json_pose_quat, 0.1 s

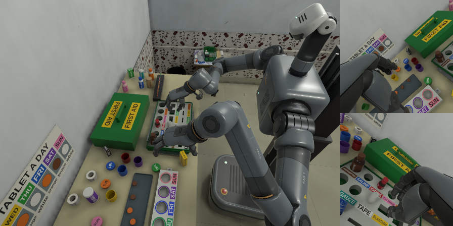R 526 41 133, 7 5 -100, 98 18 8, 22, tips 16 28 123, 25 66 124, 6 66 125, -13 40 67. L 440 377 297, 0 0 -100, -100 0 0, 96, tips 17 13 122, 29 -106 123, 6 -107 125, -18 -107 121. Base. Camera 365 711 833, 19 -66 -73, -97 -25 -2
{"right": {"position": [0.526, 0.041, 0.133], "rotation": [0.012, 0.641, 0.767, 0.042], "gripper": 0.022, "thumb": [0.016, 0.028, 0.123], "index": [0.025, 0.066, 0.124], "middle": [0.006, 0.066, 0.125], "ring": [-0.013, 0.040, 0.067]}, "left": {"position": [0.440, 0.377, 0.297], "rotation": [0.001, 0.707, -0.707, 0.002], "gripper": 0.096, "thumb": [0.017, 0.013, 0.122], "index": [0.029, -0.106, 0.123], "middle": [0.006, -0.107, 0.125], "ring": [-0.018, -0.107, 0.121]}, "base": [0.000, 0.000, 0.000]}

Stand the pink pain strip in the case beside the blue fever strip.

{"right": {"position": [0.553, -0.003, 0.133], "rotation": [0.022, 0.640, 0.766, 0.050], "ring": [-0.013, 0.041, 0.067]}, "left": {"position": [0.440, 0.378, 0.297]}}
